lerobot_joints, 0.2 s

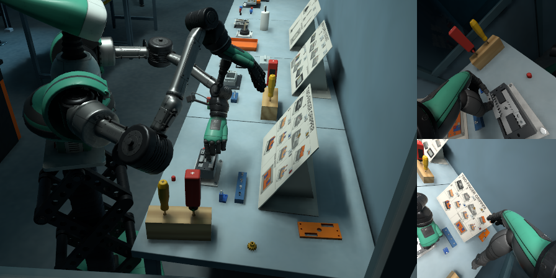R joints 94 65 -45 109 -100 104 -144, 450 -297 421, 0 0 -100, 100 1 0, 96, tips 15 -12 123, 21 106 124, 4 106 125, -13 107 122, -28 104 102. L joints 90 4 -98 71 122 -59 -61, 416 -161 102, 0 -1 -100, 45 89 -1, 8, tips 15 -30 124, 15 -64 125, 7 -44 64, -9 -41 57, -20 -39 54. Torso joints 298. Base. Camera 111 -1187 883, 23 80 -55, 96 -28 0
{"right_j1.pos": 94.2, "right_j2.pos": 65.4, "right_j3.pos": -45.3, "right_j4.pos": 108.8, "right_j5.pos": -100.5, "right_j6.pos": 104.1, "right_j7.pos": -144.2, "right_grip.pos": 100, "right_thumb_x.pos": 15.0, "right_thumb_y.pos": -12.0, "right_thumb_z.pos": 123.1, "right_index_x.pos": 21.1, "right_index_y.pos": 105.7, "right_index_z.pos": 124.2, "right_middle_x.pos": 3.9, "right_middle_y.pos": 106.3, "right_middle_z.pos": 125.3, "right_ring_x.pos": -12.5, "right_ring_y.pos": 106.7, "right_ring_z.pos": 121.6, "right_little_x.pos": -28.1, "right_little_y.pos": 104.4, "right_little_z.pos": 102.2, "left_j1.pos": 90.4, "left_j2.pos": 4.5, "left_j3.pos": -97.7, "left_j4.pos": 71.3, "left_j5.pos": 121.5, "left_j6.pos": -59.2, "left_j7.pos": -60.9, "left_grip.pos": 9, "left_thumb_x.pos": 14.6, "left_thumb_y.pos": -30.3, "left_thumb_z.pos": 124.5, "left_index_x.pos": 15.1, "left_index_y.pos": -63.9, "left_index_z.pos": 125.1, "left_middle_x.pos": 6.9, "left_middle_y.pos": -43.6, "left_middle_z.pos": 64.1, "left_ring_x.pos": -9.3, "left_ring_y.pos": -40.7, "left_ring_z.pos": 57.3, "left_little_x.pos": -20.3, "left_little_y.pos": -38.8, "left_little_z.pos": 53.9, "t1.pos": 298.1, "forward.pos": 0.0, "left.pos": 0.0, "turn_left.pos": 0.0}

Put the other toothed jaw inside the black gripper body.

{"right_j1.pos": 94.2, "right_j2.pos": 65.5, "right_j3.pos": -45.3, "right_j4.pos": 108.7, "right_j5.pos": -100.4, "right_j6.pos": 104.0, "right_j7.pos": -144.2, "right_grip.pos": 100, "right_thumb_x.pos": 14.9, "right_thumb_y.pos": -12.0, "right_thumb_z.pos": 123.1, "right_index_x.pos": 21.1, "right_index_y.pos": 105.6, "right_index_z.pos": 124.3, "right_middle_x.pos": 3.9, "right_middle_y.pos": 106.3, "right_middle_z.pos": 125.3, "right_ring_x.pos": -12.6, "right_ring_y.pos": 106.7, "right_ring_z.pos": 121.6, "right_little_x.pos": -28.1, "right_little_y.pos": 104.3, "right_little_z.pos": 102.2, "left_j1.pos": 89.5, "left_j2.pos": 1.3, "left_j3.pos": -97.2, "left_j4.pos": 65.1, "left_j5.pos": 123.5, "left_j6.pos": -63.8, "left_j7.pos": -61.8, "left_grip.pos": 0, "left_thumb_x.pos": 15.8, "left_thumb_y.pos": -44.3, "left_thumb_z.pos": 120.4, "left_index_x.pos": 17.2, "left_index_y.pos": -49.1, "left_index_z.pos": 120.9, "left_middle_x.pos": 6.8, "left_middle_y.pos": -43.6, "left_middle_z.pos": 64.0, "left_ring_x.pos": -9.4, "left_ring_y.pos": -41.0, "left_ring_z.pos": 56.7, "left_little_x.pos": -19.7, "left_little_y.pos": -38.7, "left_little_z.pos": 54.2, "t1.pos": 298.2, "forward.pos": 0.2, "left.pos": -0.1, "turn_left.pos": 0.0}
